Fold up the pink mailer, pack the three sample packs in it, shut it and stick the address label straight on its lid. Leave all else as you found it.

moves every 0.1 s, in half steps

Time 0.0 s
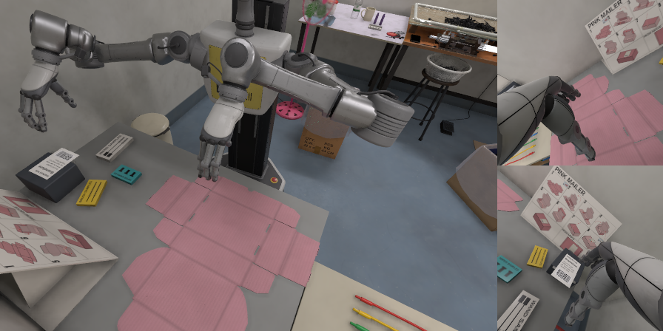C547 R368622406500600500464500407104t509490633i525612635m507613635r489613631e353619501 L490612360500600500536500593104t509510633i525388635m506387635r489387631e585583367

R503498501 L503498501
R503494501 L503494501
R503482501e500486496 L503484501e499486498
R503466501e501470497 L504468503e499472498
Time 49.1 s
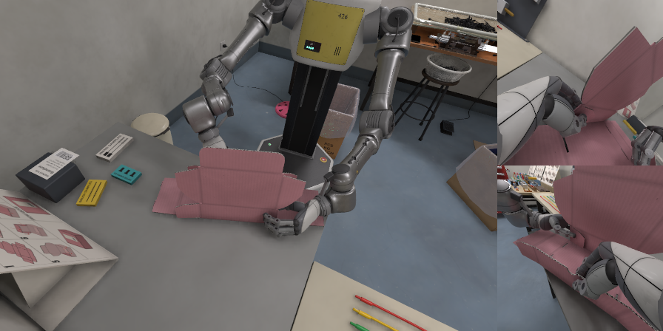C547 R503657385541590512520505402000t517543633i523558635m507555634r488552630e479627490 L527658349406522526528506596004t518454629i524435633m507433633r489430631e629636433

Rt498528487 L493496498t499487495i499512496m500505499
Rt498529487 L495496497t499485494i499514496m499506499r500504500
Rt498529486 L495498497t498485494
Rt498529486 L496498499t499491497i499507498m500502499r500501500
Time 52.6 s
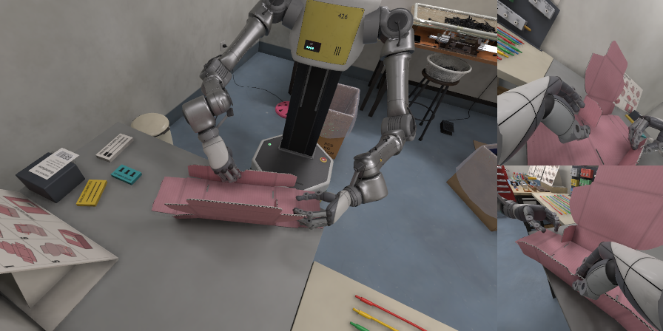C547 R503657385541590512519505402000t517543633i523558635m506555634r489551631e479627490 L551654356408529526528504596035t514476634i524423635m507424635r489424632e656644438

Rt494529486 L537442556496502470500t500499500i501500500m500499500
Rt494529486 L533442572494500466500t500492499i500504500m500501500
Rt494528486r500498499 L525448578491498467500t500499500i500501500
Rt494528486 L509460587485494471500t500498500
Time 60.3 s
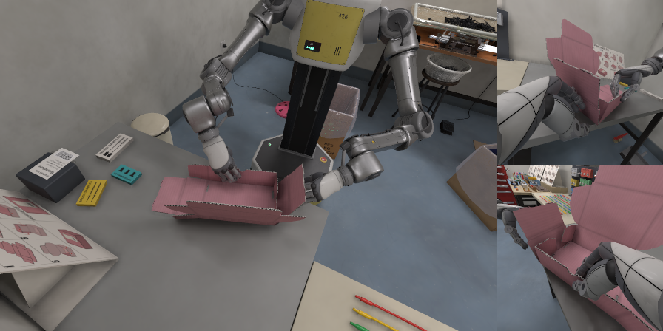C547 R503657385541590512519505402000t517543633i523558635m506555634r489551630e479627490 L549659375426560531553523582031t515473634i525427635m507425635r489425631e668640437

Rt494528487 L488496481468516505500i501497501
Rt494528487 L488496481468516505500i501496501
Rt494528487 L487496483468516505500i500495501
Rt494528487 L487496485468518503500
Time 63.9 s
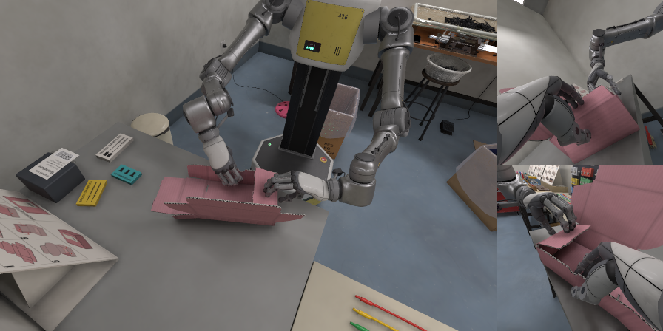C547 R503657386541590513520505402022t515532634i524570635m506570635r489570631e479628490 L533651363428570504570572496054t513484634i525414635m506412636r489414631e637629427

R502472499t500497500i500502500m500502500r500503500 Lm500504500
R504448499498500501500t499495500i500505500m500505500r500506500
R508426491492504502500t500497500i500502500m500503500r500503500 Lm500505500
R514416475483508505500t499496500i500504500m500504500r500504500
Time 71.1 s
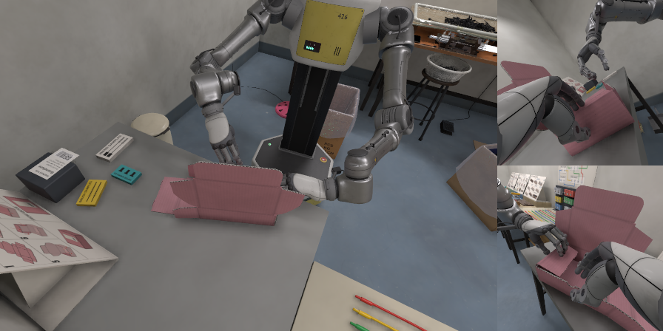C547 R503641389542591493503492400032t515527634i525575635m506575636r489575631e468626501 L533654362437578504578563495044t514480634i525419636m506420635r489418631e637626425

hold
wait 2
Li499500500
R503498503 Lm500501500
R505498503
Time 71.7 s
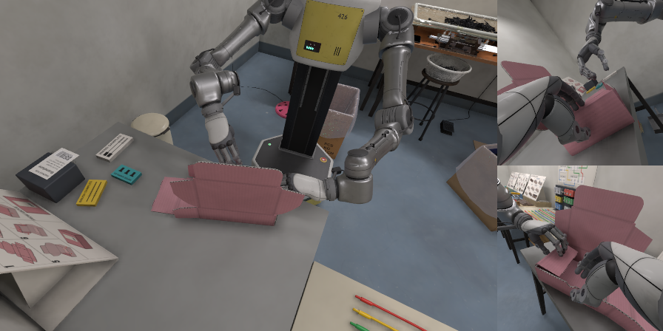C547 R503642389542591493503492400032t515527634i525575635m506575636r489575631e468625501 L533654362437578504578563495045t514480634i525418636m506419635r489418631e637626425

hold
hold
hold
R500508500t501503500i500497500m500496499r499497500 Lm500501501
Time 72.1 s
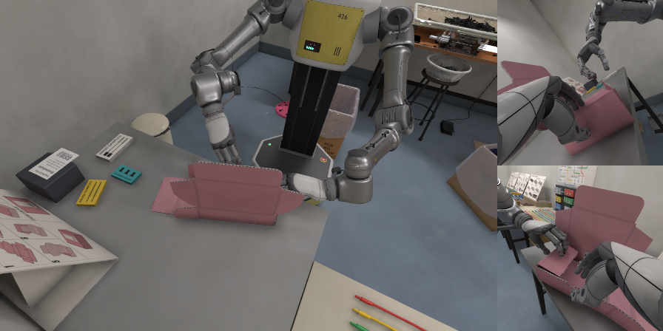C547 R503642389542591493503491400032t515527634i525575635m506575636r489575631e469626501 L533654362437578504578563495045t514480634i525418636m506419635r489418631e637626425

R500520500t501505500i500495500m500494499r499495500
R499538498498498501500r500495500 Li500501500
R499550498t501504500i500495500m500496500r500495500 Lm500501500
R499554498498498501500t500503499i500498499m501500500
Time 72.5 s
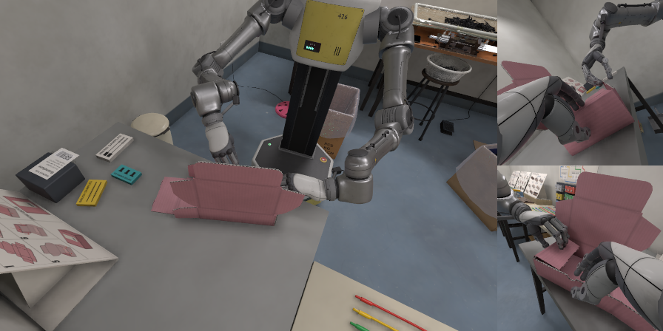C547 R503651388541591493504491400020t516532634i525569635m506568635r489569631e470629502 L533654362437578504578563495045t514480634i525418636m507419636r489418631e637626425

R499550498t501510497i500494498m500498499r500494500
R499530498t500501500i500498500m500498500r500498500
R502512499t500501501i500498501m500496501r500495500 Lt500499500i500502500r500502500
Ri500504501m500497501r500495500 L501500502500500494500t501496500i500505500r500505500
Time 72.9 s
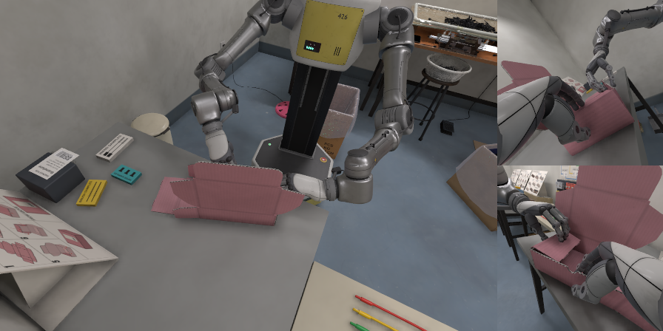C547 R502657387541591493504490401015t516536634i525566635m506566635r489565631e472631502 L533654362437578504578563495045t514480634i525419636m507419636r489418631e637626425

Rt500502501m500495500 L499504502499498490500t500493499i500504499m500503499r500507500
Rt501504500m500494500r500494500 L497506503499498482500t500493499
R501498502502500499500t501505500r500494500 L497510505499498475500t500496499
Rt501505500m500500499r500499500 L497512505500498471500t500497500i500503500m500503500r500501500
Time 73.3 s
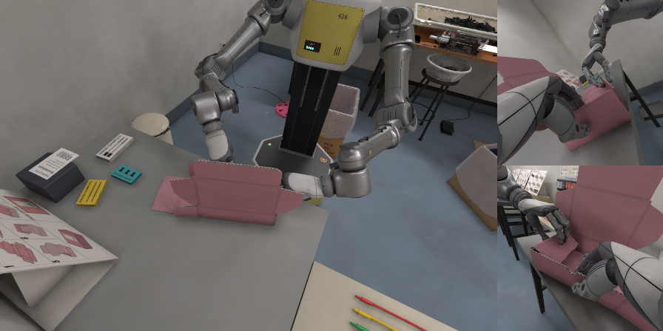C547 R503657387542591494504491400010t517540634i525570635m507561636r488558632e472631502 L532656362449586503586551495035t515473633i525422635m507421635r489423631e637623423

R502500499t501504500 L495512504499498469500t500498500i500503500
R502502499502500501500t501504500m500502499r500502499 L495512504499500467500t500498500i500503500m500503500
R502504499504500501500t501504500 L497510503499500467500t500497500i500503500m500503500
R501504498506500500500t500502499i500499500m500499500r500502500 L499508502497498470500t500497500i500503500m500503500
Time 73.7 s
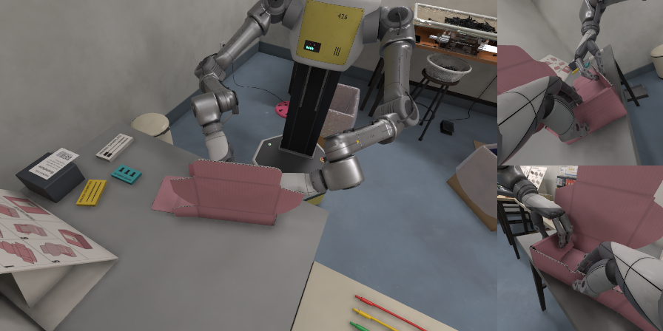C547 R503658387541591496504494400006t517544634i525570635m507563635r488560631e472631501 L532658363471596502595529495031t515471633i525424635m507423635r489424631e633616420

R501506496508500500500t501512495i499492498m500496499r500499500 L501506502497500470500t500496500i500503500m500503500r500501500
Rt502523489i498486495m499492497r500497499 L501504502498500471500t500495499i500505500m500504500r500502500
Rt503528486i498483494m499491496r500495498 L501504502498500471500t500494498i500505499m500504499
Rt503526487i499488496m499491496r500497499 L501504504498500471500t500492498i499506499m500505499
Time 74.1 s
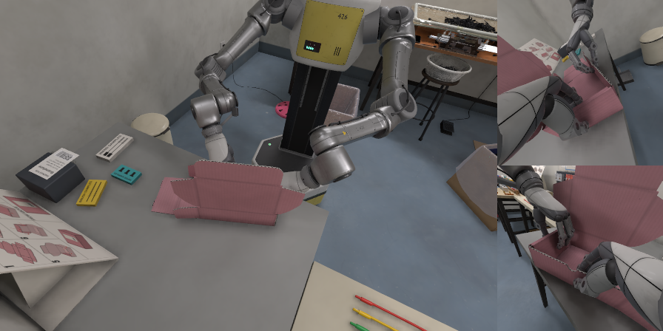C547 R503659386542591499504497400000t518549632i524563633m506562635r488560631e473630499 L532660362492600500600508495023t516467633i525428635m507427634r489425631e626609419

Rt502525488m500491496r500497499 L501502504498500471500t500492498i499505499r500502500
Rt502525488 L501502502498500471500t499493499i499505500m500503500
Rt502524488 L502504501498500471500t499492498i500505499m500503500
Rt502524487 L503506503498500471500t499491498i500507499m500504500r500502500
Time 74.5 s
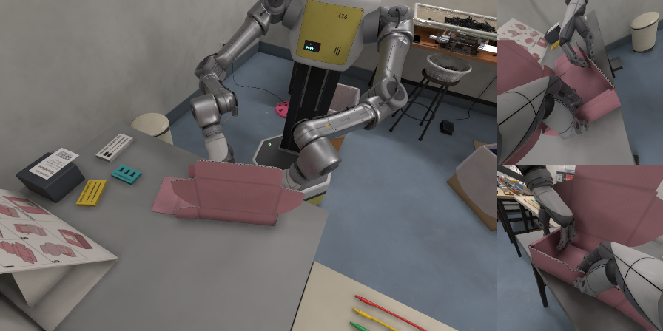C547 R502659387542591499504496400000t518549633i524563634m507562635r488560631e473630499 L532660362510600499599490495020t516466633i524429635m507428634r489427631e615602420

Rt502524487 L505510503499500473500t499488496i500507498m500505499
Rt502524487 L509510502498500480500t500487496r500502499
Rt502524488i498488495m499490495 L513512501t500485495r500502499
Rt502523488 L517512501500498508500t500483494i499506499m499506499
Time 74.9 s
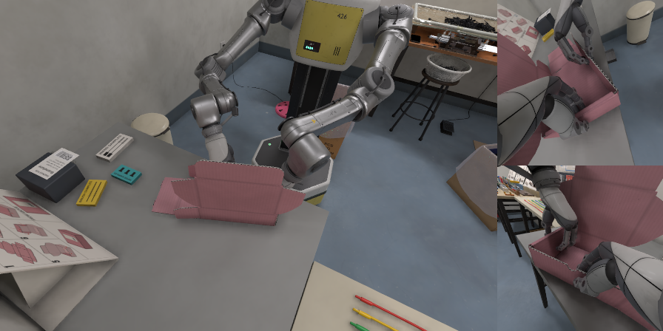C547 R503659387542591498505496400000t518549632i524564634m506562635r488560631e473630499 L532660362521598499598478495021t516467633i525431634m507428634r489429630e603596423

Rt501523488 L519512501501498525500t500482494i499507499
Rt501523488 L521510500501500533500t501482494i499509498m499507499e584546480
Rt501524488 L517510501502500535500t501482494m500507498
Rt501524488 L515512502502500537500t501483494i499512497m500508498r500502500
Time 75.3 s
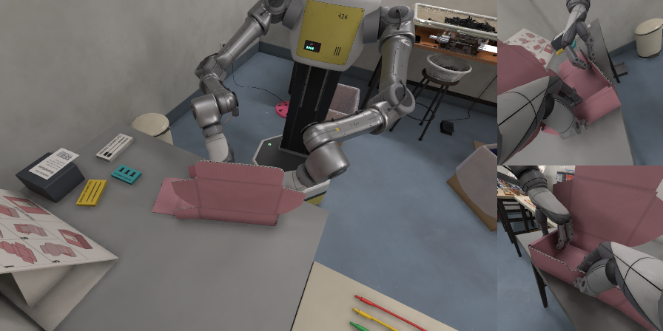C547 R503659386542591499505496400000t518549632i524563634m506562635r488560631e473630499 L533661362497600500600503495018t517463632i525430635m506428635r489428631e622605418

Rt501524488 L513510502502500537500t501483494i498513496m500508497
Rt501523488 L513510501502500537500t501483494i498514496m500509497r500504499
Rt501523488 L511510501502500537500t501482494i498517495m500511496r500505499
Rt501523488 L509508502503498530500t501482494r500506498
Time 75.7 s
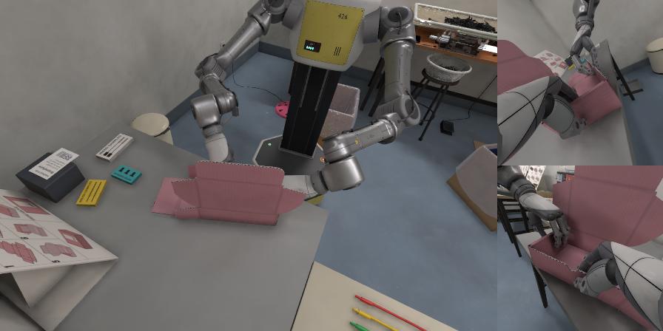C547 R503659386542591499505496400000t518549632i524563634m506562635r488560631e473630499 L534661362471596501596529495014t517460631i525429635m507428636r489428631e633615420

Rt501523488 L507508502502498522500t500482494i498518494m499512495
Rt501523488 L501506502501500502500t500483494i498517494r500507498
Rt501523488 L495504504498500480500t500484494i498516494
Rt500523488 L490502503499498469500t500485495
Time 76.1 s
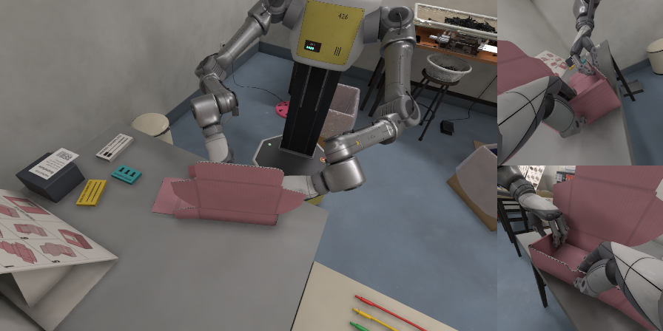C547 R503659386541591499504496400000t518549632i524563634m506562635r488560631e473630499 L535661362473596501596527495007t518457630i524434634m506433634r489432630e633616420

Rt500523488 L490504503498498465500t499484494i499513495m500506498
Rt500523489i499489496 L492504502498500463500t500483493
Rt500523489 L493504504498500463500t500480492i499513495m500507498
Rt500523489 L493506504498498463500t500480492i498513496
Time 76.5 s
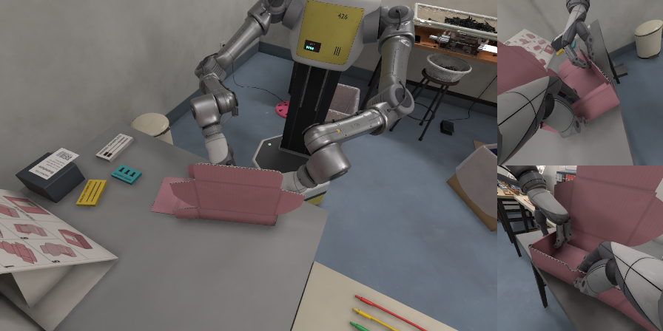C547 R502659387541591499504496400000t518549633i524563634m506562635r488560631e473630499 L534661362503600500600497495007t517459632i525437633m507435633r489434630e622606419

Rt500524488r501495498 L495506504498498465500t500479491
Rt500524488 L497506503499500473500t500478491m499505499
Rt500524488 L499506502499500482500t500477490i499510496
Rt500524488i499488495r500495498 L501506504499500490500t501475490i499511497m500504500r500500501
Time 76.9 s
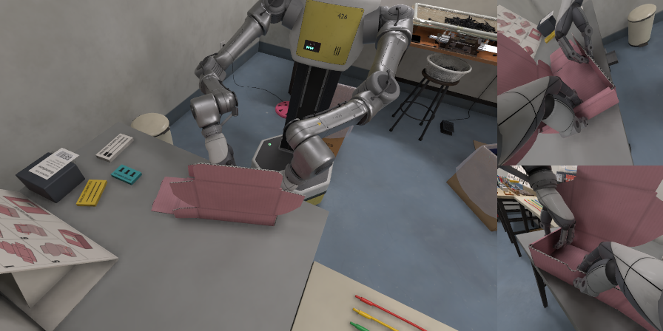C547 R502659387542591499504496400000t518549633i524563634m506562635r489560631e473630499 L533661362519598499598481495005t517460632i524439633m506437633r489435629e608598422

Rt500524488 Lt501475490
Rt500524488 Lt500475490i499510497m500504499
Rt500524488r500496498 L504504505t500475489i499511495m500506498r500502500
Rt499524488 L504498505t500475489
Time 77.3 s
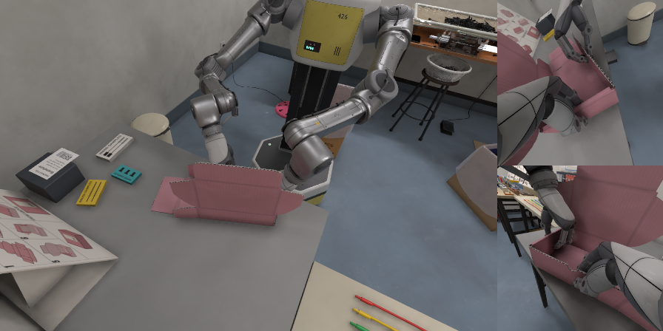C547 R502659386542591499504496400000t518549633i524563634m506561634r489559631e473630499 L533661362521598499598479495005t517459632i524439633m507437634r489436630e606597422

Rt499524488 Lt500475489
Rt499524488i499489496r500495498 Lt500476489r500502499
Rt499524488 Lt500476489i498511496
Rt499524488 L504496505t500476489
Rt499524488 Lt500475489
Rt499524488r500496498 Lt500474489i498513495m499507497
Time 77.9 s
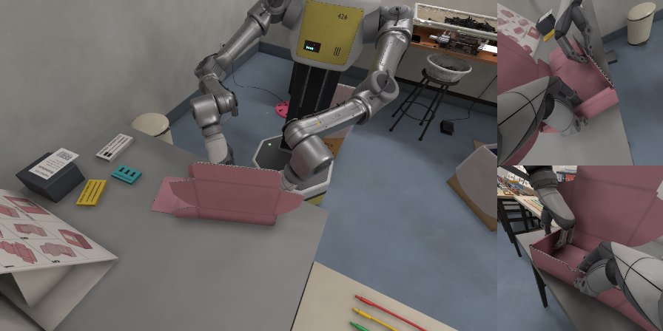C547 R502659386542591499504496400000t518549633i524563634m506561634r489559631e473630499 L533661362521598499598479495005t517459633i524439634m506437634r489436630e607597422

Rt499524488 Lt500474489
Rt499524488 Lt499476490m499507498
Rt499524488 L506498505t499488496i499506498m500503499r500501500
Rt499524488 Lt500500499i501500500m501500500r500499500
Rt499524488 Li500499500m501499500
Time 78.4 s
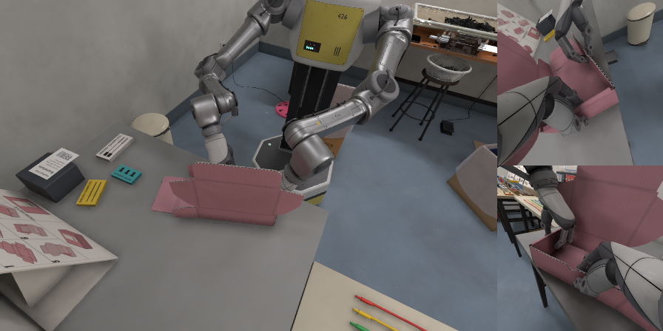C547 R502659386542591499504496400000t518549633i524563634m506561634r489559631e473630499 L533661362521598499598479495007t517460633i525438634m507436635r489436630e607597422

Rt499523488 Lt500500499i500499500r500499500
Rt499523488 Lt500500499i500499500m500499500r500499500
Rt499523488 Lt500501500i500498500m500498500r500498500
Rt498523489 Lt499506500i500494500m500494500r500494500
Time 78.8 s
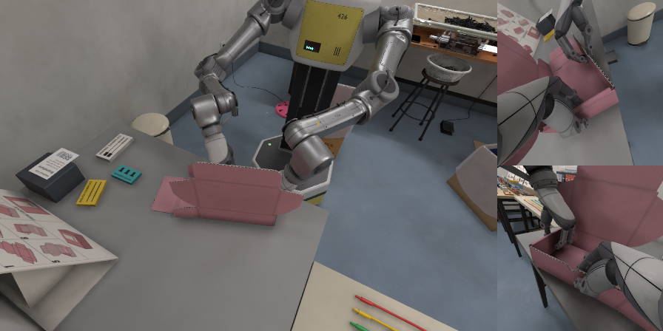C547 R502659386542591499504496400000t518549632i524563634m506561634r489559631e473630499 L533661362521598499598479495011t517462632i524436634m507434635r489434630e607597422

Rt498523489 Lt498509501i500490501m499492500r500494501
Rt498523489 Li500492501r500495501
Rt498523489 Lt499505501i500496501m500497500
Rt498524489 Li500500501
Rt498524488 Lt500501501m500501501r500499500
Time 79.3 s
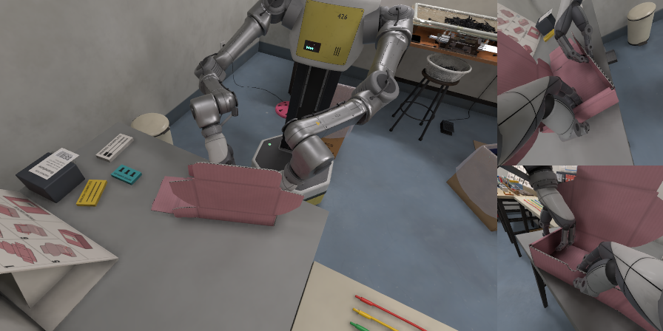C547 R502659386542591499504496400000t518549633i524563634m506561634r489559631e473630499 L533661362521598499598479495027t515471634i524427636m507427635r489428631e607597422

Rt498524488
Rt498523488
Rt498523488i498488495 L504490507
Rt498523488 L505480509499500502500
Rt498523488 L505464509
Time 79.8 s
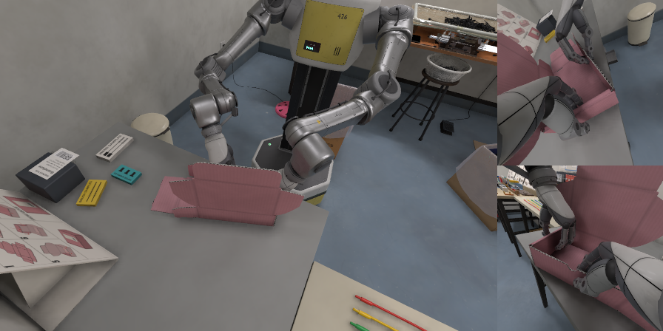C547 R502659386542591499504496400000t518549632i524563634m506561634r489559631e473630499 L533659362520598499598480495027t515471634i524428636m506428636r489427631e609598421

Rt498523489 L505444511501500504500
Rt498523489 L508434512501500504500
Rt498523489 L513440511501500504500
Rt497523489 L519456507
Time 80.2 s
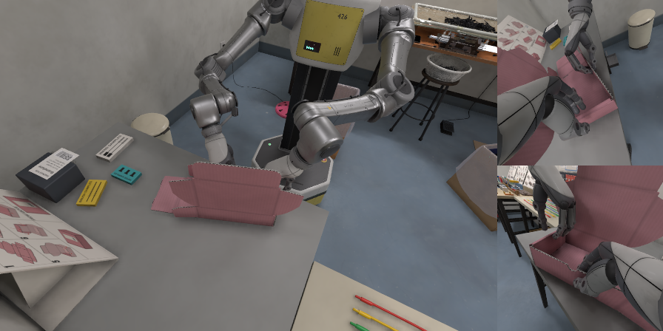C547 R502659386542591499504496400000t518548633i523563634m506561634r489559631e473630499 L534648364518598499598482495027t515471634i524428636m506428636r489427631e617596417

Rt497523489 L521474502
Rt497523489 L517488501
Rt497523489 L509494504
Rt497523489
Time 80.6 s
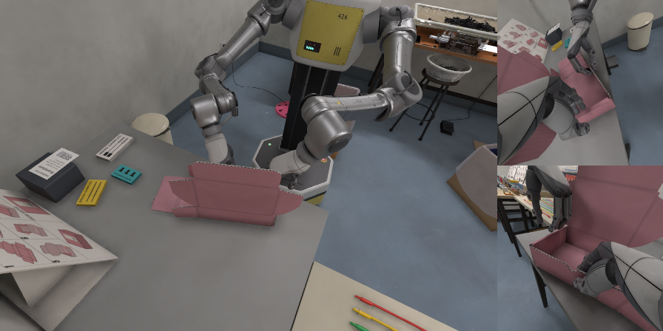C547 R502659386542591499504496400000t518548633i523563634m506561634r489559631e473630499 L537644364518598499598482495027t515471634i524428636m506428636r489427631e620595416

Rt497523489r500497499
Rt497523489
Rt497523489
Rt497523489
Rt497523489 L505498503
Rt497523489
Rt496523489
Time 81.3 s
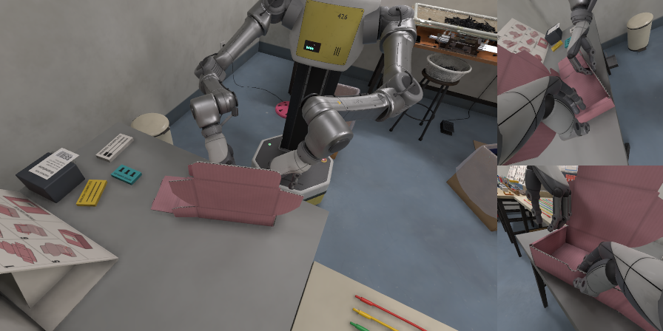C547 R502659386542591499504496400000t518548633i523563634m506561634r489559631e473630499 L538644364518598499598482495027t515471634i524428636m506428636r489427631e621595416

Rt496523489
Rt496523489
Rt496523489 L502500501
Rt496523489 L504508499498504501500
Rt496523489m500490496 L503516497498506501500
Rt496523489 L503520497
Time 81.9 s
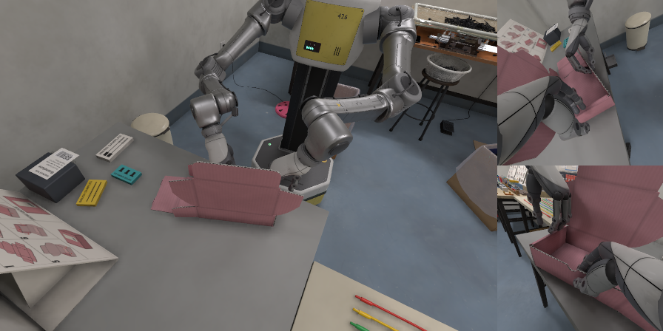C547 R502659386542591499504496400000t518548633i523563634m506561634r489559631e473630499 L538645363518598498598482494027t515471634i524428636m506428636r489427631e620596416

Rt496523489 L502520501
Rt496523488r500496498 L505526503
Rt495523488 L507530502m500499500
Rt495523489 L508530500501500498500i501495501
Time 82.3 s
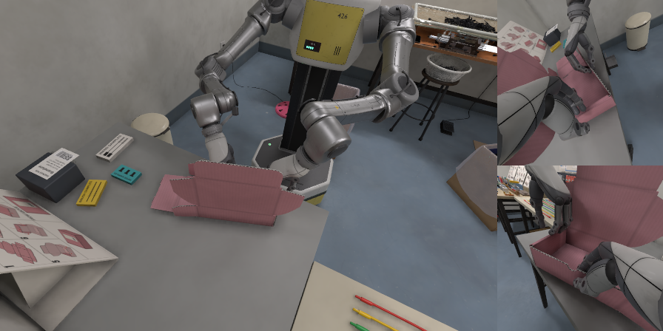C547 R503658387542591498504496400000t518549632i523563634m507561635r488559631e473630499 L537647363516599498598484493023t515471634i524433634m506431634r489427631e619596417

Rt495523489r500497499 Li501493502m501496501
Rt495523489 Li502491503m501495502
Rt495523489 Li502490503m501494502
Rt495523489m499490495 Li501489504m500493503
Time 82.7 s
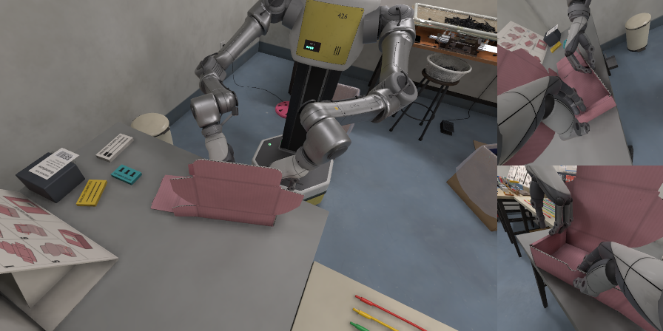C547 R503659387542591498504496400000t518549633i523563634m507561635r488559631e473630499 L536647363516599498598484493023t515471634i525433633m507431634r489427631e618596417

Rt495523489 Li501488504
Rt496516493i500492497m500493497 L511524501m500493503
Rt499505498i500498499m500498499r500499500 L511512501i502487503m500493503
R500498500t500499500i500501500m501500500r500501500 L509498502i502487503
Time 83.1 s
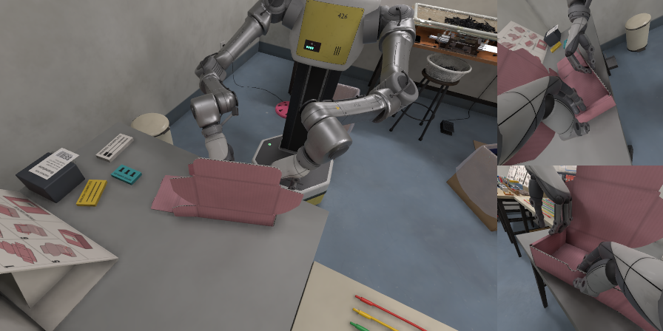C547 R502659387542591498504496400000t518548633i524563634m507561635r488559631e473630499 L537647363516599499598484493026t515471634i525430635m507428635r489427631e619596417

R502494501m500501500 L506476505501498498500i502488502m500495502
R502490501i500501500m500501500r500501500 L500458508500492500500t500501500i501491501m500495501r500498500
R503488503t500500499i500501500m500501500r500502500 L491458513501482504500t500502500i499503499m500499499r500497500e511486495
R503484503t500499500i500501500m500502500r500502500 L489476518505474509500i498506498m500502498
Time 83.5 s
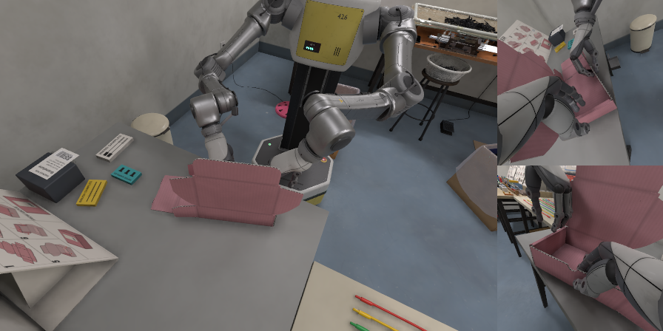C547 R502658386542591499504497400002t518546633i524565634m507563635r488560631e472629499 L536641364515599501599485499035t515472634i526419637m507422637r489426631e622594416

R503476503t499494500i500506500m500505500r500506500 L485490521505468511500t500502500
R502464501t498485501i500511501m500509500r500509500 L485500519506466513500i499503499
R499444502499500498500t497482501i501514501m500511500r500513500 L483500520508466512500i500501500m500501500
R490432507499502496500t499493501i501504501m500501500r500503500 L483500521508464512500
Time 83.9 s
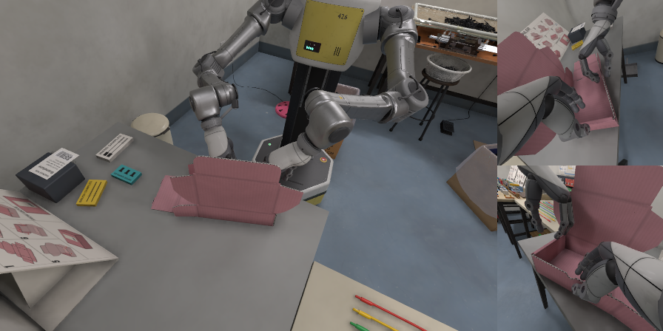C547 R502650387542591498504496400023t516534634i524575635m507571635r488570631e471626499 L532640368506599508597492524033t515473634i524425635m507425635r489424631e627600415

R466442518498506494500t499496500i501503500m500501500r500503500 L481500522506464513500
R444460529495512491500t499496500i500504500m500502500r500503500 L481502522506464513500
R420478540494516485500t499491500i500509500m500508500r500509500 L481502522505466511500
R405490546491518482500t498489500i500511500m500510500r500511500 L481500522505466511500
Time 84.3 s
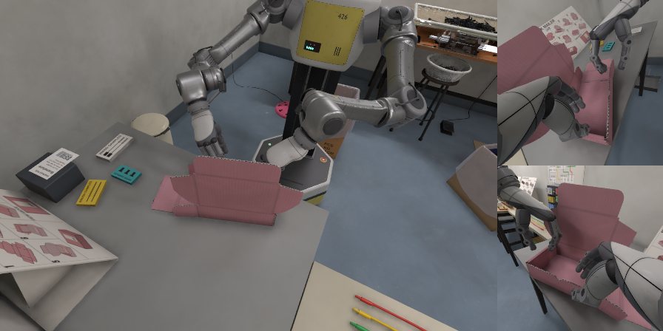C547 R490641392548587492495493400035t515527634i525581635m507575635r488575631e464625506 L527640373494599513587499549032t515474634i525425636m507425635r489424631e630607417

R401494547491518482500t499491500m500508500 L481502522506464513500
R403494547491520482500i500503500 L481502522506464513500
R407498539491520482500i500499500 L484502523505466511500
R415502529491520482500i500498500 L483502521505466511500
